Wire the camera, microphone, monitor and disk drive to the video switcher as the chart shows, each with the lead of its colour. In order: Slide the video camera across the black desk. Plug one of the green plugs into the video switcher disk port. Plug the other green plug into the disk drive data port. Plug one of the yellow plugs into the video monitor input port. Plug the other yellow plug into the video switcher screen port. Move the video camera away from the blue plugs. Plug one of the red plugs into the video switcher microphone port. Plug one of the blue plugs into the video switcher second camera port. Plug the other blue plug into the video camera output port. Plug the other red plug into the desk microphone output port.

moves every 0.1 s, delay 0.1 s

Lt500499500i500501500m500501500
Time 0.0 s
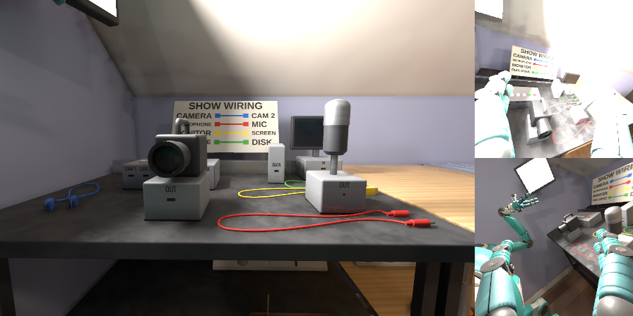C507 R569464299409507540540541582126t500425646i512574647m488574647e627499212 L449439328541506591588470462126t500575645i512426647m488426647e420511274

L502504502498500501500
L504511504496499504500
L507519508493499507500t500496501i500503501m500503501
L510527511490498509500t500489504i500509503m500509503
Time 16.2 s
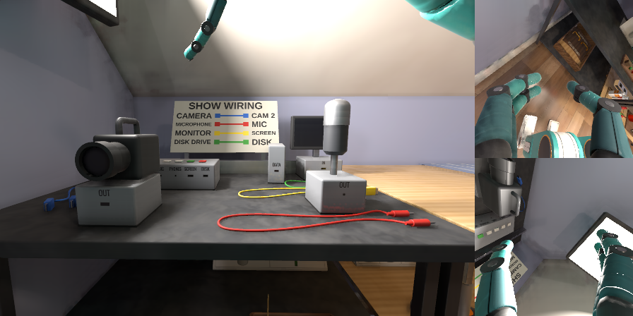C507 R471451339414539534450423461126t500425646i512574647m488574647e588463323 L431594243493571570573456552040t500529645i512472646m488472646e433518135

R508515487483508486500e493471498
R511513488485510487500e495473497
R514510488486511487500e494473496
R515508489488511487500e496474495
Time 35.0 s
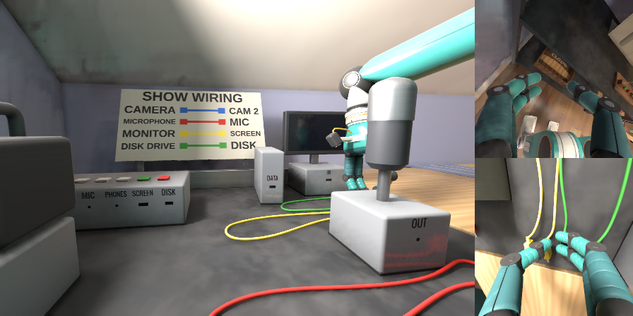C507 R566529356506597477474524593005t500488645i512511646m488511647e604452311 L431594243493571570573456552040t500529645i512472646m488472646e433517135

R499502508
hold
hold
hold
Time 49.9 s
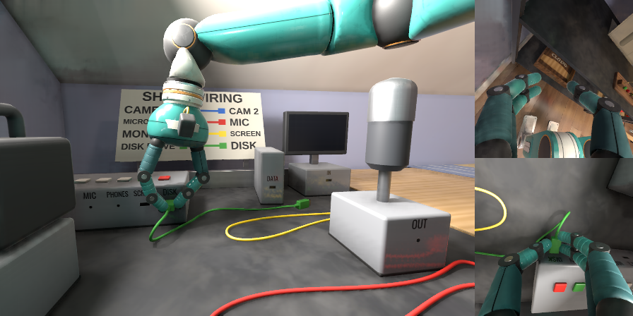C507 R474524333488599494410487459010t500488643i512514646m488516647e554456330 L431594243493571570573456552040t500529645i512472646m488472646e433518135

Ri500505501m500503500
R501495500t500498501i500504501
R502487497i500503501
R503479494t500496500i500506500m500504500e505486498
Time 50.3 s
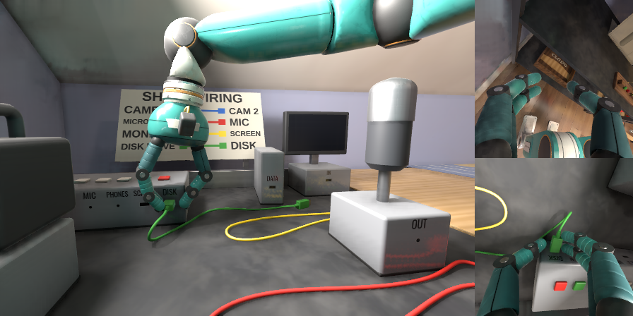C507 R474523333488599495410487459024t500479645i512520647m488520647e555455330 L431594243493571570573456552040t500529645i512472646m488472646e433518135

R505475491i500503500e505483497 Le500500499
R505475492t500494500i500504500m500506500
R504481493m500504500
R502487495i500502500
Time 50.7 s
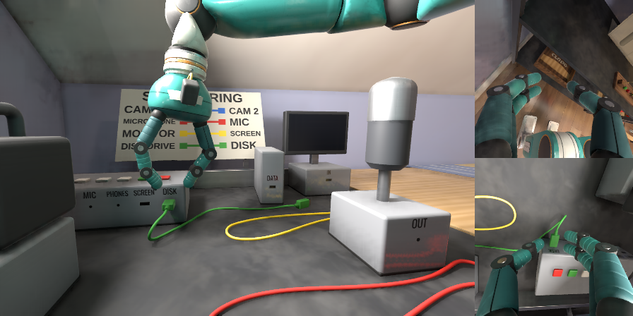C507 R476513330488599495410487459031t500475646i512524647m488523647e557449329 L431594243493571570573456552040t500529645i512472646m488472646e433517135

hold
hold
hold
R508501502502505502500
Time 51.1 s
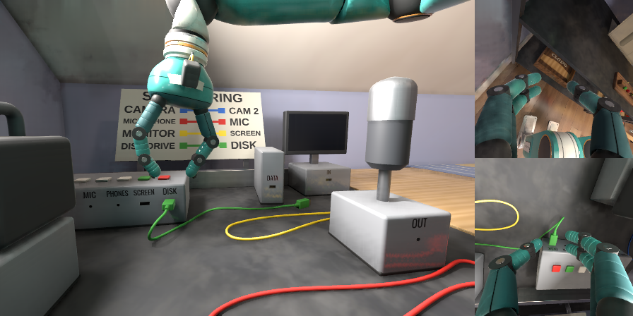C507 R476510329488599495410487459036t500473646i512526647m488526647e558448329 L431594243493571570573456552040t500529645i512472646m488472646e433517135

R517501504505511505500m500499500
R526501507509518507500
R533502509512523508500t500501500i500499500
R536502509512526508500
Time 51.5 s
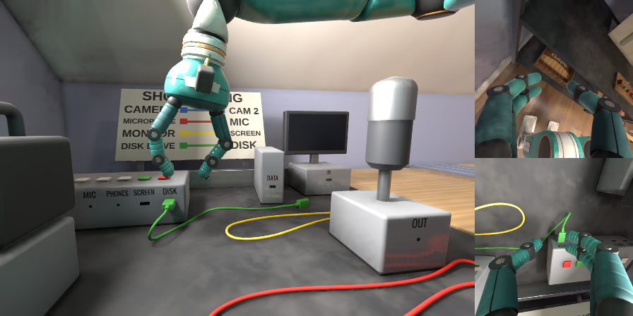C507 R483511331482598505405484472036t500473646i512526647m488526647e567447327 L431594243493571570573456552040t500529645i512472646m488472646e433517135

R537503509511527507500t500502500m500499500e540494486
R539503511509528506500t500501500
R540503512507529505500t500501500i500499500
R541504512503528503500
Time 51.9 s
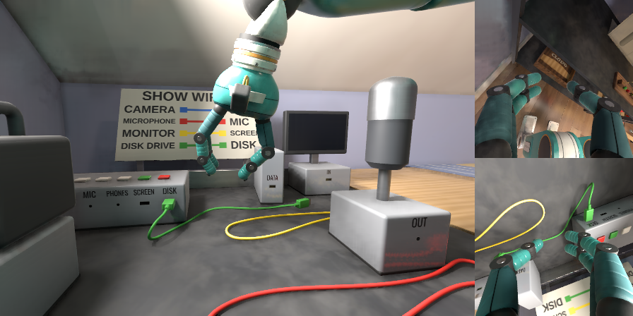C507 R499511336478593529403475508033t500474646i512525647m488525647e585445322 L431594243493571570573456552040t500529645i512472646m488472646e433517135

R542505513500528502500
R542505513497527502500
R542505514496527503500
R541506515495526504500
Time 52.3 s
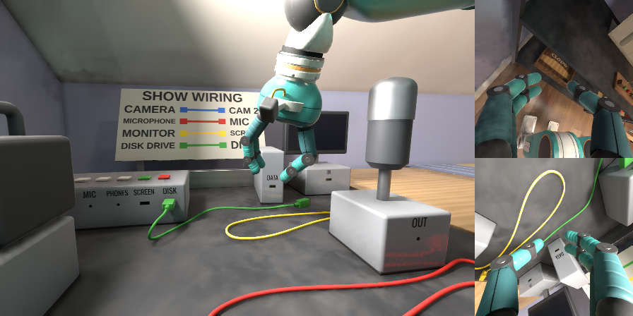C507 R517513341489592538416471545032t500475646i512524647m488525647e596446316 L431594243493571570573456552040t500529645i512472646m488472646e433517135

R538508516493524503500e519499485
R532510520490523502500
R524511524488521502500
R514512525488517499500
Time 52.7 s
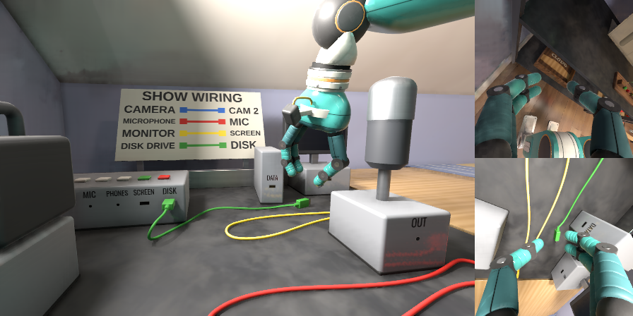C507 R533516348497595530439474575032t500475646i512524647m488524647e604447310 L431594243493571570573456552040t500529645i512472646m488472646e433517135

R504509521489512497500
R498506514492507497500
R498503508496504499500
hold
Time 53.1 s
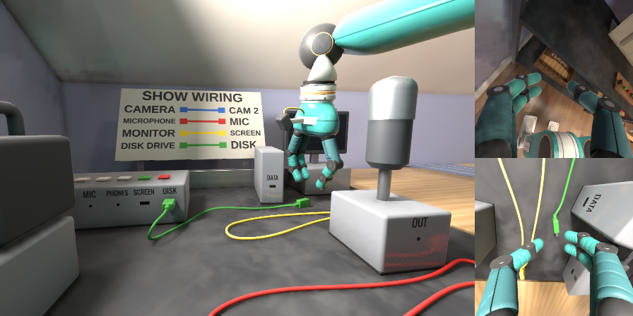C507 R536521357504599515455489589032t500475646i512524647m488524647e599449315 L431594243493571570573456552040t500529645i512472646m488472646e433517135

R500500501
hold
R500500500500500499500
hold
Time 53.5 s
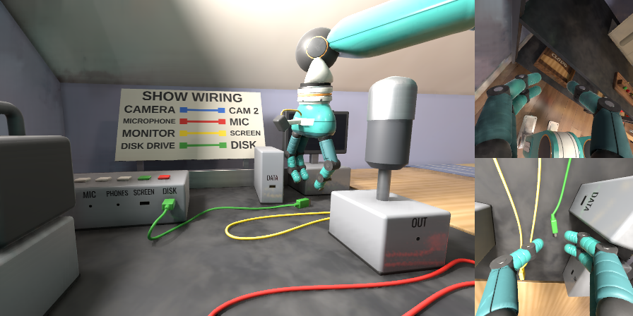C507 R536521358504599514456490589032t500475646i512524647m488524647e598449315 L431594243493571570573456552040t500529645i512472646m488472646e433517135

R500500500500500500500
hold
Re498492499
Re497486498
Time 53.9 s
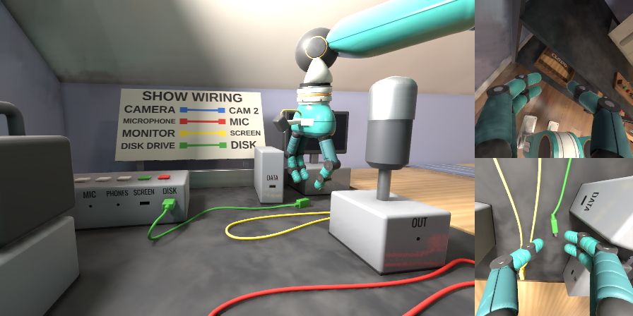C507 R536521357505599513456490589032t500475646i512524647m488524647e598449316 L431594243493571570573456552040t500529645i512472646m488472646e433517135

Re495483498
Re493484499
Re493485499
R500500501e493486499
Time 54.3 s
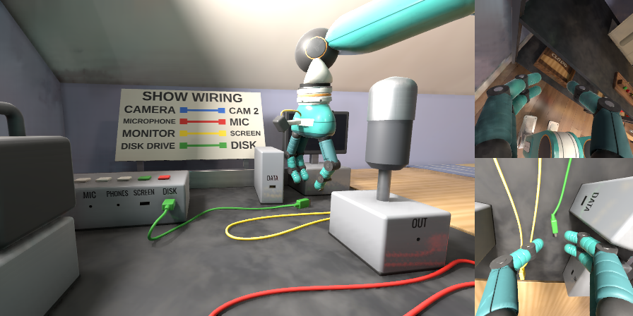C507 R536521357505599513456490589032t500475646i512524647m488524647e596443315 L431594243493571570573456552040t500529645i512472646m488472646e433517135

Re493484498
R500499500e492482497
Re491482497
Re491483497
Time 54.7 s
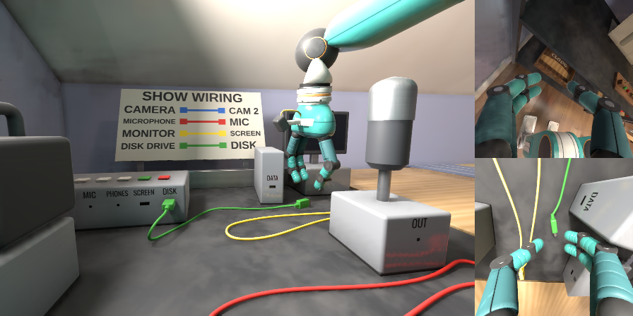C507 R536521357505599513456490589032t500475646i512524647m488524647e593436314 L431594243493571570573456552040t500529645i512472646m488472646e433517135

Re487482498
Re490485498
hold
R500500500
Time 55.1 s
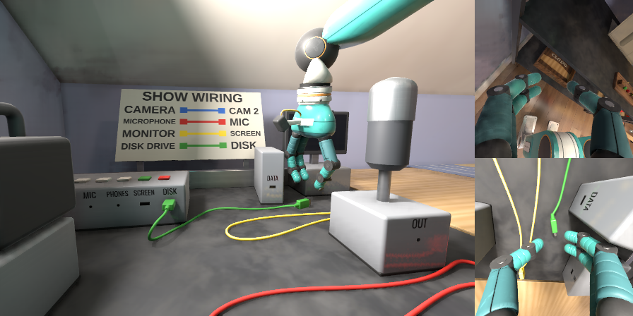C507 R536521357505599513456490589032t500475646i512524647m488524647e588429313 L431594243493571570573456552040t500529645i512472646m488472646e433518135

hold
hold
R499504502497503503500t500501500i500499500
R498508503494506506500t500506498i500495499m500495499e506514504
R497513503493507508500t500504500i500496500m500496500e508521506
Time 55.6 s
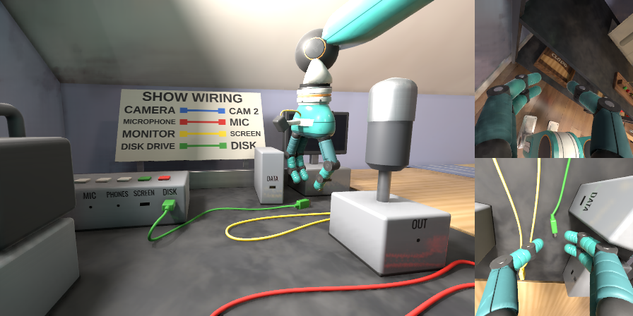C507 R536522358503599511458491590032t500475646i512524647m488524647e588429313 L431594243493571570573456552040t500529645i512472646m488472646e433518135

R497516502493507507500t500509497i500493498m500493498e507521506
R498516501496505505500t500519493i500485495m500485495e504516505
R499513501t500503499i500497499m500497499e502511504
R500510500500500501500t500493503i500504502m500503502e502507502
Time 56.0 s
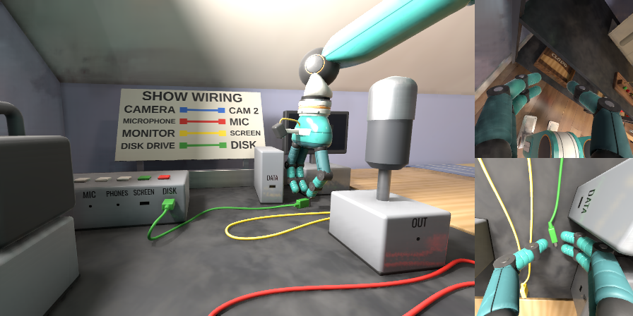C507 R534528358495600502468496595014t500485643i512516645m488517645e591437316 L431594243493571570573456552040t500529645i512472646m488472646e433517135

R500508500e501507502
R500505500
Rt500498501
Rm500501500
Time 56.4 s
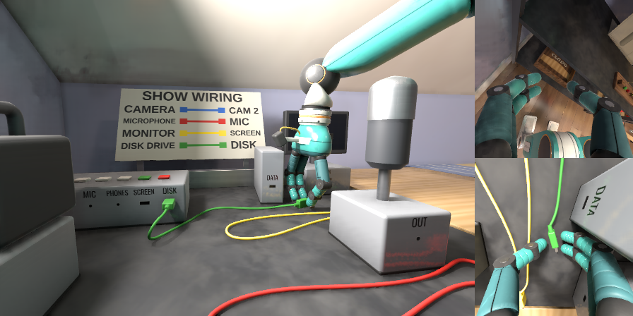C507 R534531358494600502468496595022t500479645i512519647m488519647e591440317 L431594243493571570573456552040t500529645i512472646m488472646e433517135

Rt500505500i500495500m500495500
hold
Rt500506500i500495500m500495500
Rt500505500i500495500m500495500
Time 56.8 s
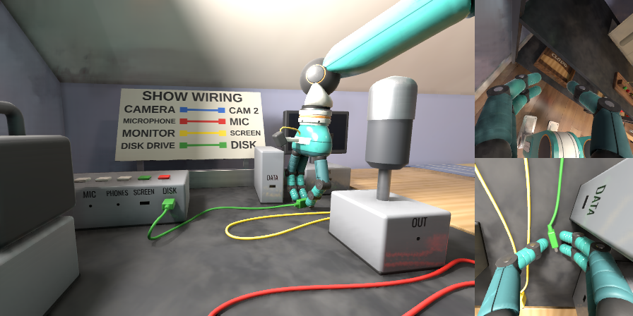C507 R534531358494600502468496595015t500483646i512516647m488516647e591440317 L431594243493571570573456552040t500529645i512472646m488472646e433517135

Rt500505500i500495500m500495500
Rt500508497i500494498m500494498
Rt500518491i500486494m500486494
Rt500518491m500485493
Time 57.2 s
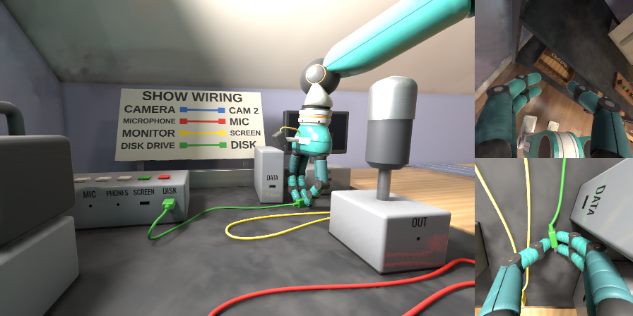C507 R534531358494600502468496595007t500488645i512511646m488512647e591440317 L431594243493571570573456552040t500529645i512472646m488472646e433517135

Rt500516492m500486494
Rt500515493
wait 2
R502493493500501500500
R503486485500503500500
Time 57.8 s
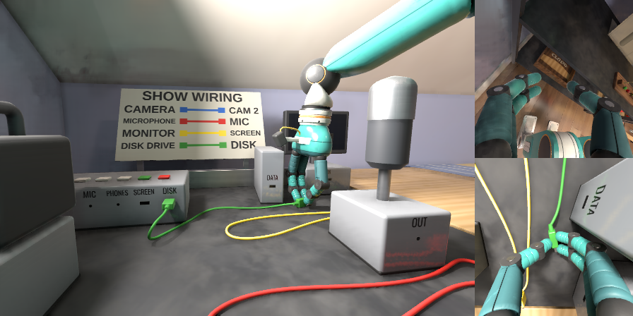C507 R534531358494600502468496595005t500489645i512510646m488511646e591440317 L431594243493571570573456552040t500529645i512472646m488472646e433517135

R496486475500508500500
R485490468499513501500t500516492i500487495m500485494
R479492464499515500500e501498499
R477493464499516500500e497497501
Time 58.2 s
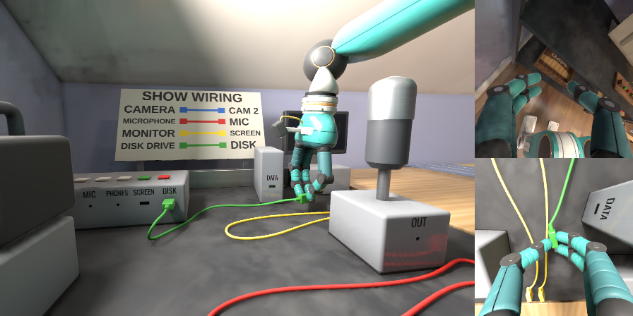C507 R532526349494600503478496598005t500489645i512510646m488511646e595437313 L431594243493571570573456552040t500529645i512472646m488472646e433517135

R478498464499517501500e491495503
R478501464500517501500e488493504
R479503464500516500500e485492506
R479506463499516500500e481492508
